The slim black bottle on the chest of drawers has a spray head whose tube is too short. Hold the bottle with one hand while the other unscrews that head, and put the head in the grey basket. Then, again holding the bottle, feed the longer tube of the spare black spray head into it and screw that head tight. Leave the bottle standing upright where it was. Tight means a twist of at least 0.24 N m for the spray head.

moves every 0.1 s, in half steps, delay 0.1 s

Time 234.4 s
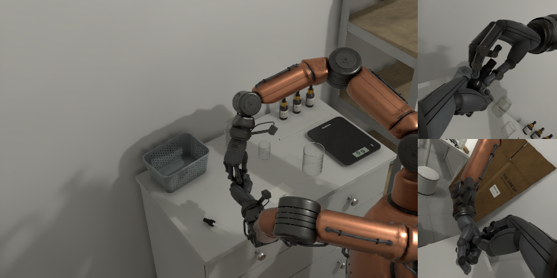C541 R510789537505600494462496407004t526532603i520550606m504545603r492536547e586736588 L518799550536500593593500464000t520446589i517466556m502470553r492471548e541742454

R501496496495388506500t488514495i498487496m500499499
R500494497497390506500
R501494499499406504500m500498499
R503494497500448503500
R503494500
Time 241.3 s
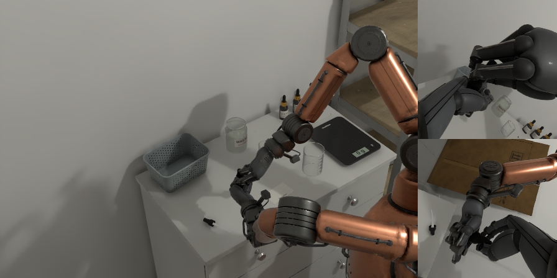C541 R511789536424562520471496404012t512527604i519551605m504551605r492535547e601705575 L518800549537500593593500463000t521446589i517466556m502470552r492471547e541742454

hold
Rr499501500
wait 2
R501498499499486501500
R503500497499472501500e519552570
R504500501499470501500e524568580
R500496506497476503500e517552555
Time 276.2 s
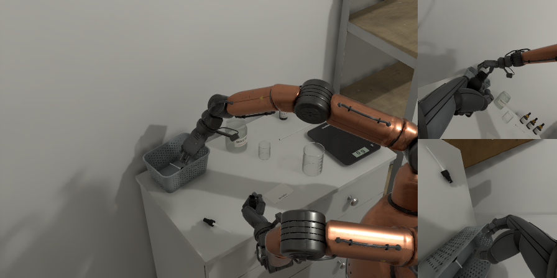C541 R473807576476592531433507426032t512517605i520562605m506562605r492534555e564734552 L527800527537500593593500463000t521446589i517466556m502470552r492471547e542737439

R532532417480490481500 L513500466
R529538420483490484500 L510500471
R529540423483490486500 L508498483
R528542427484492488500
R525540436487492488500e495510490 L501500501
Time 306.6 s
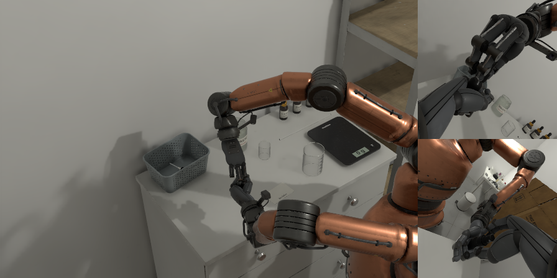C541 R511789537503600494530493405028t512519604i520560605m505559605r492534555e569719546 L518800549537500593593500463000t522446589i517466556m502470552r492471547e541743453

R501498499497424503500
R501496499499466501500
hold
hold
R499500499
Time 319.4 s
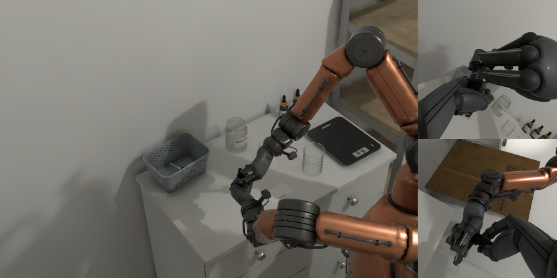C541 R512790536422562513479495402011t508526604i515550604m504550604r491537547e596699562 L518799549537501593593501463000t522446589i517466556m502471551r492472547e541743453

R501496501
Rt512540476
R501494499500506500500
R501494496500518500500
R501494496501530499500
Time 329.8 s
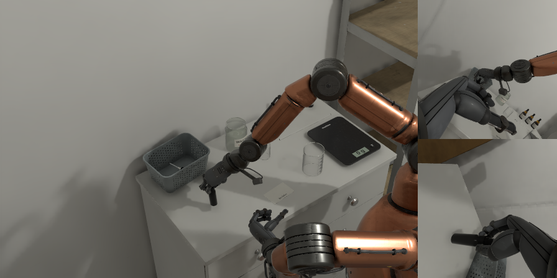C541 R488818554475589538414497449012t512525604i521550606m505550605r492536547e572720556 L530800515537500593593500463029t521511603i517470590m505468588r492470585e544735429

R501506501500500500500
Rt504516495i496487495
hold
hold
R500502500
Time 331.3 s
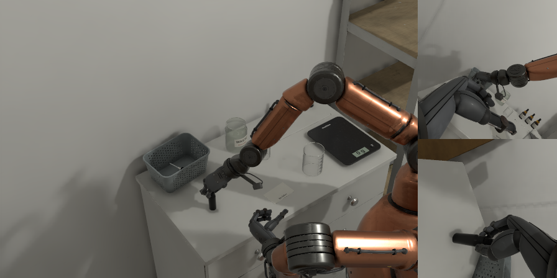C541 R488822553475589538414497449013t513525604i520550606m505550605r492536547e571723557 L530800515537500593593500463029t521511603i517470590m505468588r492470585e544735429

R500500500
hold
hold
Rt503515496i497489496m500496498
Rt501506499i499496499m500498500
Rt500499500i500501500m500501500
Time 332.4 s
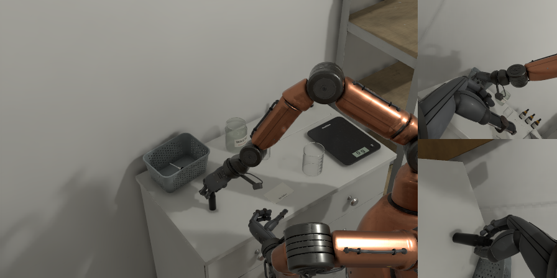C541 R488822554475589538414497449031t512516604i521560605m505560605r492536548e571723557 L530800515537500593593500463029t521511603i517470590m505468588r492470585e544735429

Ri499502500r500499505
Rt500501500
Rr500500502
hold
Rr500500501
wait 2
R505480494
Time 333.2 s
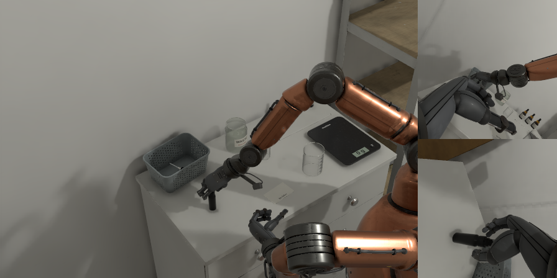C541 R488822554475589538414497449038t513514604i520564605m505564605r492534555e571723557 L530800515537500593593500463029t521511603i517470590m505468588r492470585e544735429

R511456488
R518434484
R529422484
R552422497
R572428511
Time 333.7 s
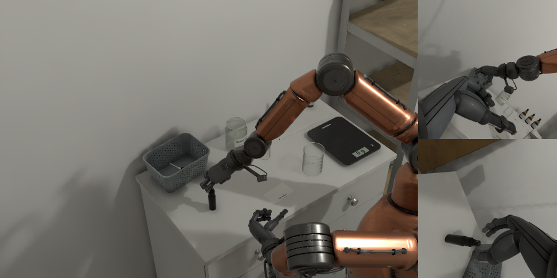C541 R492809550475589538414497449038t513514604i520564605m505564605r492534555e577712553 L530800515537500593593500463029t521511603i517470590m505468588r492470585e544735429

R580434517
R578438519
R570444516
R558454514
R533474509499500499500
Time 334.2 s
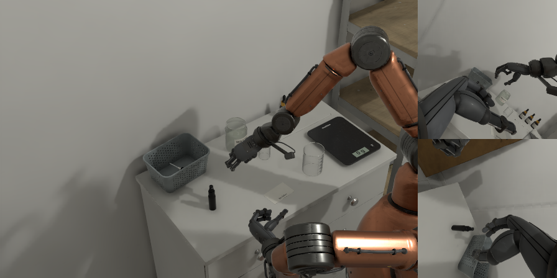C541 R513791554474589538414497449038t513514604i520564605m505564605r492534555e598695556 L530800515537500593593500463029t521511603i517470590m505468588r492470585e544735429

R510492504
hold
R499500499
hold
hold
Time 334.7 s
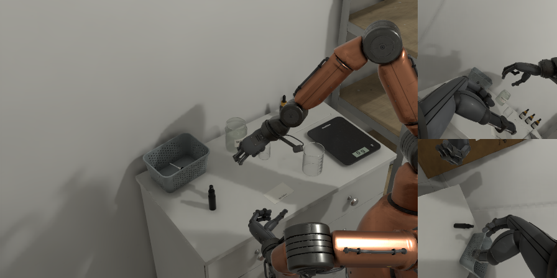C541 R517788556475589537414497449038t513514604i520564605m505564605r492534555e603693557 L530800515537500593593500463029t521511603i517470590m505468588r492470585e544735429

hold
hold
hold
hold
hold
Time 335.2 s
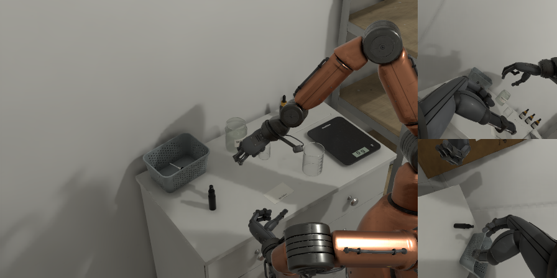C541 R517788556475589537414497449038t513514604i520564605m505564605r492534555e603693557 L530800515537500593593500463029t521511603i517470590m505468588r492470585e544735429

hold
hold
hold
hold
hold
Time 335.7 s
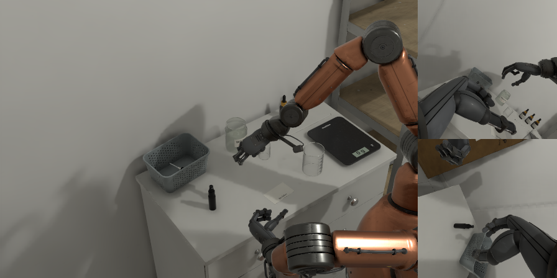C541 R517788556475589537414497449038t513514604i520564605m505564605r492534555e603693557 L530800515537500593593500463029t521511603i517470590m505468588r492470585e544735429

done
